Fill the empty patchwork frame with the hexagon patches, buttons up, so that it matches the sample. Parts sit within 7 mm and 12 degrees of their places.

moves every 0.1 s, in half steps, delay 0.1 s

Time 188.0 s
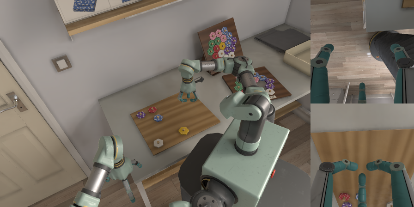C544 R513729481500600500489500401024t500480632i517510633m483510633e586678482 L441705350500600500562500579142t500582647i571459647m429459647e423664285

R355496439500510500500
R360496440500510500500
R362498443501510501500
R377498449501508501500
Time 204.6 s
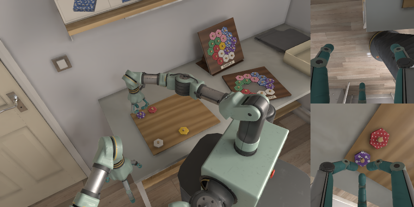C544 R443729473500600500554500416024t500480632i517510632m483510633e511673453 L440705350500600500562500579142t500582647i571459647m429459647e423664285

hold
R504512499
R507524499
R507538499
R506540500
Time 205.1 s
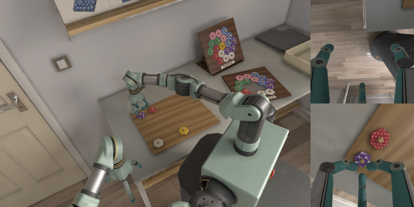C544 R443731473500600500554500416024t500480632i517510632m483510633e511674453 L440705350500600500562500579142t500582647i571459647m429459647e423664285

R506538500
R504532499
R504524499
R504514499
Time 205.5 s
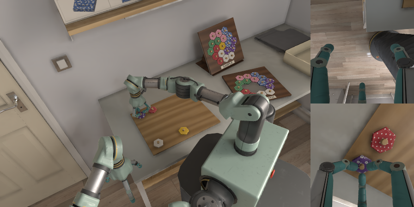C544 R443738473500600500554500416024t500480632i517510632m483510633e512678453 L440705350500600500562500579142t500582647i571459647m429459647e423664285

hold
R504502499
hold
hold
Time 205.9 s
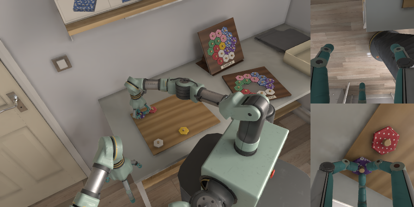C544 R443740473500600500554500416024t500480632i517510632m483510633e512680453 L440705350500600500562500579142t500582647i571459647m429459647e423664285

hold
Rt500504500i496498500m504498499
Rt500505500m505497499
Ri496498500m505497500
Rt500504500i496498500m504498500
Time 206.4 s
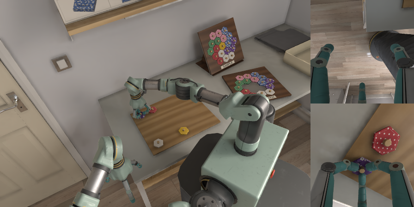C544 R443740473500600500554500416018t500484632i515508632m486508632e511680453 L440705350500600500562500579142t500582647i571459647m429459647e423664285

Rt500504500i496498500m504498500
Ri496498500m504498500
Rt500499500i499500500m500499500
Rt500502498i496498497m504497497
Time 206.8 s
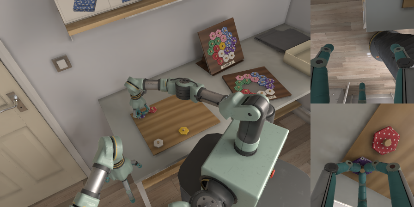C544 R443740473500600500554500416010t500487633i511506633m489507633e511680453 L440705350500600500562500579142t500582647i571459647m429459647e423664285

Rt500505496i492496494m508495493
Rt500508495i490494492m511494491
R504494499m510495493
R506480497
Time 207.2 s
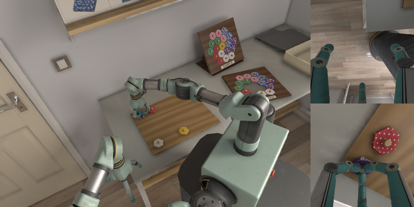C544 R443740473500600500554500416008t500488631i510506632m490505632e511680453 L440705350500600500562500579142t500582647i571459647m429459647e423664285

R508464500
R525450503t500506496
R550444507500502500500
R588450513500506500500e588492579
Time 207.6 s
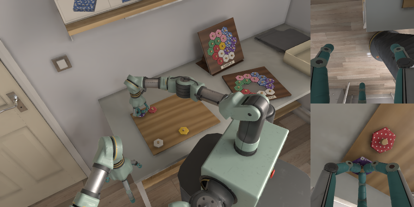C544 R444736473500600500554500416008t500488632i510506632m490506632e513677454 L440705350500600500562500579142t500582647i571459647m429459647e423664285

R618462517499508499500e615502588
R643476523499510499500e636516589
R656488524497510500500e645518581
R663496526500510500500
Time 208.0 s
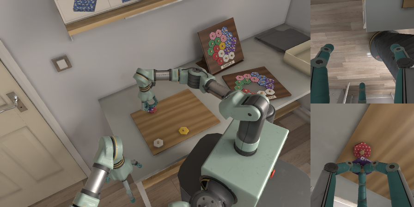C544 R460729476500600500551500414008t500488631i510506632m490506632e531677469 L440705350500600500562500579142t500582647i571459647m429459647e423664285

R666498526500510500500
R666498526499508499500
R663498526499510499500
R663498526499510499500
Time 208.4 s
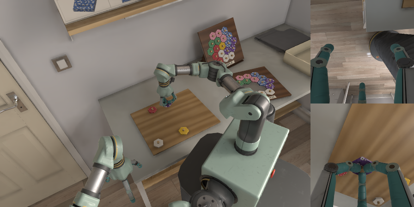C544 R487729480499600501546501411008t500488631i510506632m490506632e558679480 L441705350500600500562500579142t500582647i571459647m429459647e423664285

R663498526499510499500
R663498526499510499500
R663498526499510499500
R661498524500510500500
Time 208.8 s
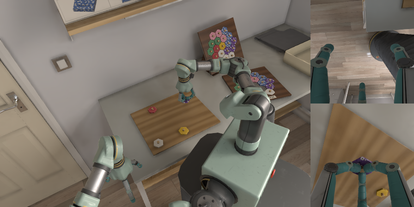C544 R515729485500600500541500409008t500488631i510506632m490506632e585679482 L441705350500600500562500579142t500582647i571459647m429459647e423664285

R661496524500510500500
R661496524499510499500
R661496524499508499500
R661498524499508499500
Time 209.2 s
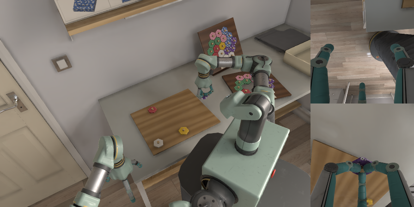C544 R542729490500600500535500406008t500488631i510506632m490506632e611676477 L441705350500600500562500579142t500582647i571459647m429459647e423664285

R661498524500510500500
R661498524501510499500
R661496524501510499500
R661496524501510499500e586468422
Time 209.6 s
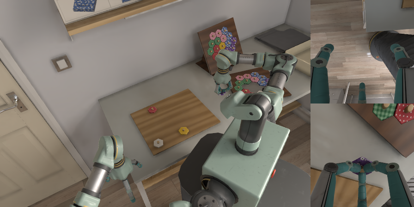C544 R569729494500600500530500405008t500488631i510506632m490506632e633670465 L441705351500600500562500579142t500582647i571459647m429459647e423664285

R661496524500510500500e577474422
R661498524500510500500e566476425
R660496526500510500500e555480433
R656502524501510499500
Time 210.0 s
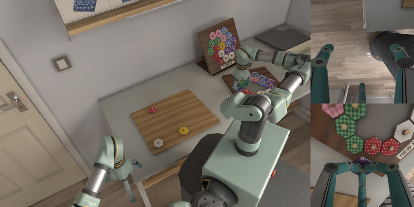C544 R596729499500600500525500403008t500488631i510506632m490506632e648665451 L441705351500600500562500579142t500582647i571459647m429459647e423664285

R647508521501510499500
R629518517501508499500
R606524515
R574524511501504499500
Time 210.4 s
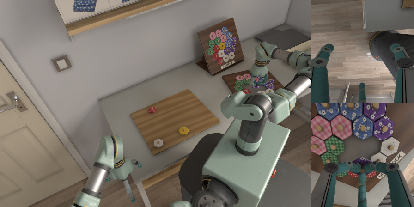C544 R621730503500600500519500402008t500488631i510506632m490506632e655662442 L441705351500600500562500579142t500582647i571459647m429459647e423664285

R548520505
hold
hold
hold
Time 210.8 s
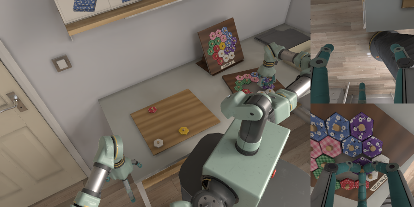C544 R632735505500600500518500402008t500488631i510506632m490506632e656662440 L441705351500600500562500579142t500582647i571459647m429459647e423664285

hold
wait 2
R497496497
R494496497
R494496497499500501500
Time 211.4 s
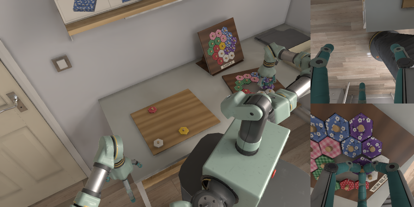C544 R631735505500600500517500402008t500488631i510506632m490506632e656662440 L441705351500600500562500579142t500582647i571459647m429459647e423664285

hold
hold
hold
R500504497500502500500
R499512496500504500500
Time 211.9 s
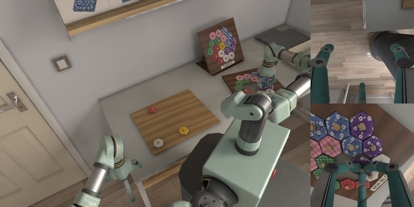C544 R631735505500600500517500402008t500488631i510506632m490506632e656662440 L441705351500600500562500579142t500582647i571459647m429459647e423664285

R499516496i491493493
R500518497
R500516497
R500514497t500504498i494496496m506497496e499512504
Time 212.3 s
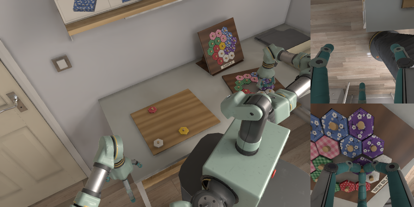C544 R631737505500600499516500401008t500488632i511505632m490506632e655663441 L441705351500600500562500579142t500582647i571459647m429459647e423664285

R501512496e501512499
R501508496
R503504494
R503500494
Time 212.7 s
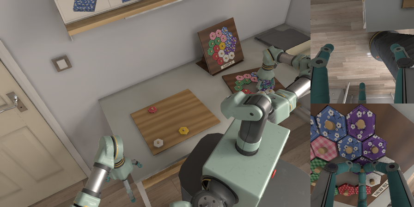C544 R631740505500600500516500401008t500488632i511505632m490506632e656665441 L441705351500600500562500579142t500582647i571459647m429459647e423664285

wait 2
Rt500503498i496497497m505497497
Rt500501499i498499499m502499499
Rt500499500i501500500m499500500
Rt500498500i502501500m498501500
Rt500497500i503502500m497502500
R501496499t500496500i504502500m496503500
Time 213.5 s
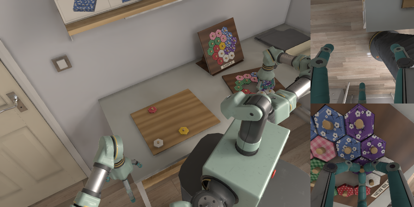C544 R631740504500600500516500401011t500486632i512506632m489506632e656665440 L441705351500600500562500579142t500582647i571459647m429459647e423664285

R501496499t500495500i504503500m495503500
Ri503503500
hold
hold
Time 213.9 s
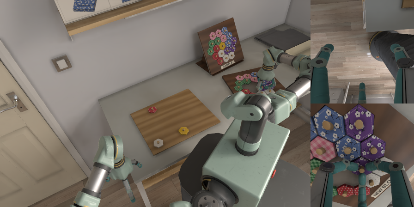C544 R631740504500600499516500401022t500481632i516509632m484509632e656665440 L441705351500600500562500579142t500582647i571459647m429459647e423664285

hold
R500496497
R500494497
R500492497
R500490497
R500480497
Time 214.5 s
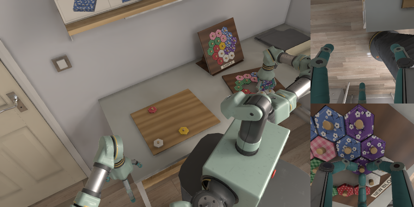C544 R631740504500600500516500401023t500480632i517510632m483509632e656665440 L441705351500600500562500579142t500582647i571459647m429459647e423664285

R497468497
R482454490501502499500
R459446482
R423448469500504500500
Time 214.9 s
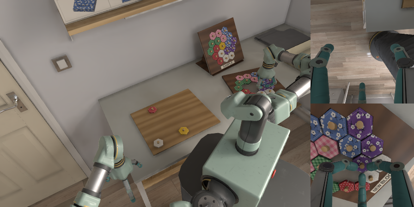C544 R630736504500600500516500401023t500480632i517510632m483509632e656663440 L441705351500600500562500579142t500582647i571459647m429459647e423664285

R396458460e493498510
R374476451500504500500e485512527
R360488446500504500500
R354494443500506500500
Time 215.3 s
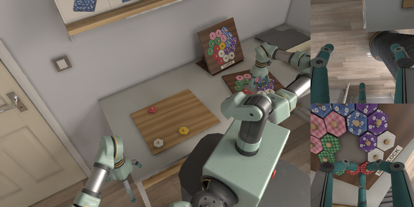C544 R615729498500600500514500401023t500480632i517510632m483509632e655662441 L441705350500600500562500579142t500582647i571459647m429459647e423664285

R352498442
R352498439499506501500
R354496437
R355496436499506501500
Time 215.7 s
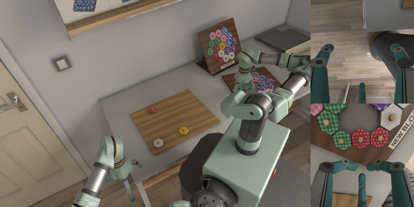C544 R590729489501600500511500401023t500480632i517510632m483509632e649665450 L441705351500600500562500579142t500582647i571459647m429459647e423664285

R357496435
R357498432501506501500
R358498430
R361498428500506500500
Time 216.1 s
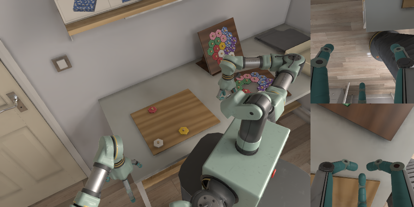C544 R566729478500600500508500400023t500480632i517510632m483509632e635669464 L441705351500600500562500579142t500582647i571459647m429459647e423664285

R362496426
R362496423499506501500
R362496423e332532554
R365498420500506503500e331524541
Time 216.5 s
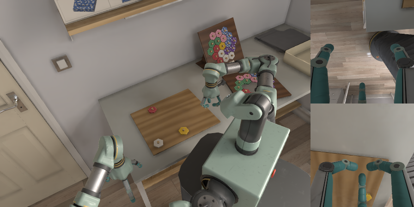C544 R543729466501600500505500400023t500480632i517510632m483509632e611676477 L441705351500600500562500579142t500582647i571459647m429459647e423664285

R366498419500506500500
R366496416500506500500
R368496415500504500500
R369498413500504503500
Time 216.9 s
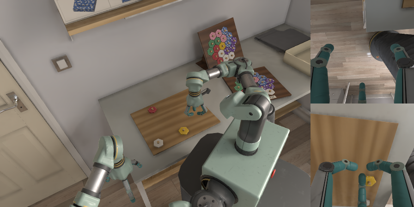C544 R520729453501600500502500400023t500480632i517510632m483509632e582680482 L441705350500600500562500579142t500582647i571459647m429459647e423664285

R371498412499504501500
R372498410499504501500
R372496410500506500500
R376498412
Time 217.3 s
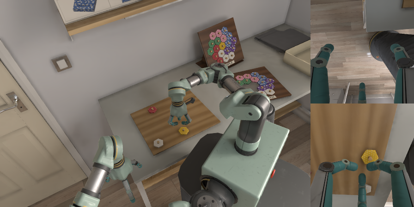C544 R497729438501600500499500400023t500480632i517510632m483509632e553682479 L441705350500600500562500579142t500582647i571459647m429459647e423664285

R383498416501504501500
R402500426500504503500
R419500440
R446500458
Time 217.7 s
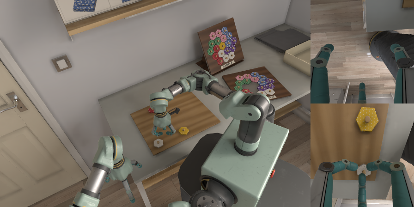C544 R477729424501600500497500400024t500480632i517510632m483509632e530682468 L440705350500600500562500579142t500582647i571459647m429459647e423664285

R466500475
R484498487
hold
R501496499500502500500
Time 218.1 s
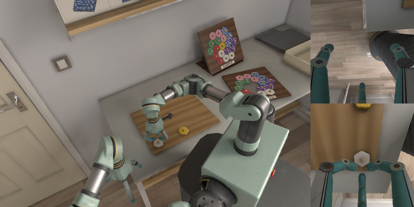C544 R469729418500600500496500400024t500480632i517510632m483509632e522682463 L440705350500600500562500579142t500582647i571459647m429459647e423664285

hold
R503498500
hold
hold
hold
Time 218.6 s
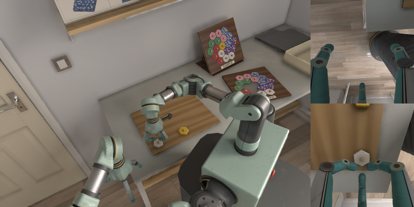C544 R469729418500600500495500400024t500480632i517510632m483509632e522682462 L440705350500600500562500579142t500582647i571459647m429459647e423664285

R506498503
hold
R506500503
hold
hold
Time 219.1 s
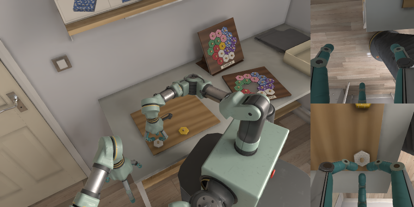C544 R469729418500600500495500400024t500480632i517510632m483509632e522682463 L440705350500600500562500579142t500582647i571459647m429459647e423664285

hold
R503508500500496500500
R504522501500492500500
R504536501500490500500
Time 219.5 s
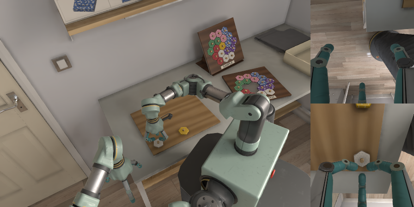C544 R469730418500600500496500400024t500480632i517510632m483509632e522683463 L440705350500600500562500579142t500582647i571459647m429459647e423664285

R503540503500492500500
R501538501
R503530500
R503522500
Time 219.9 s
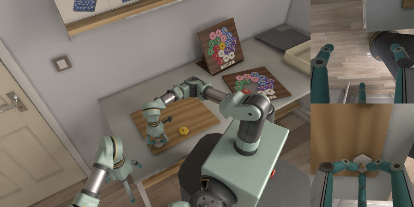C544 R469737419501600500500500400024t500480632i517510632m483509632e523686462 L440705350500600500562500579142t500582647i571459647m429459647e423664285

R503514500
hold
R503502500
hold
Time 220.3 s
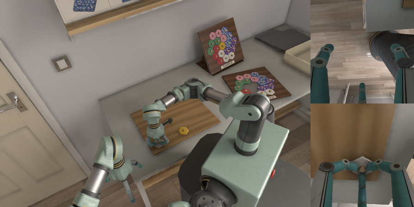C544 R469740419501600500500500400024t500480632i517510632m483509632e524689462 L440705350500600500562500579142t500582647i571459647m429459647e423664285

hold
hold
Rt500504500i497498500m503498500
Rt500505500i496498500m504498500
Rm504498500
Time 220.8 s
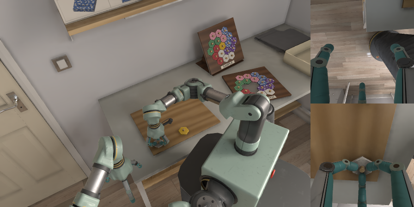C544 R469740419501600500500500400020t500482632i516509632m485509632e524689462 L440705350500600500562500579142t500582647i571459647m429459647e423664285

Rt500504500i496498500m504498500
Ri496498500m504498500
Rt500503500i496498500m504498500
Ri496498500m500500501
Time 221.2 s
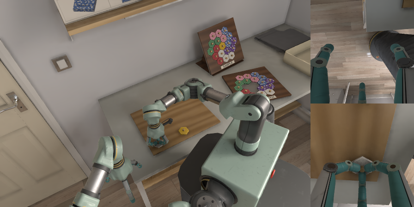C544 R469740419501600500500500400010t500487632i511507633m489506633e524689462 L440705350500600500562500579142t500582647i571459647m429459647e423664285

Rt500501499i498499498m502499498
Rt500504497i494496495m507496494
Ri494496494m508495494
R503496500m507496495
R503482500i494497496
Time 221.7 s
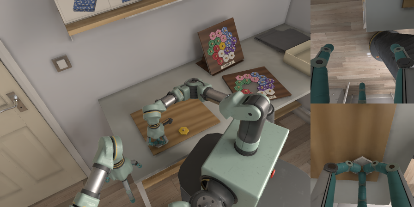C544 R469740419501600500500500400008t500487632i510506632m490506632e524689462 L440705350500600500562500579142t500582647i571459647m429459647e423664285

R506466503
R518450513
R538446527500498500500
R568452548500496500500
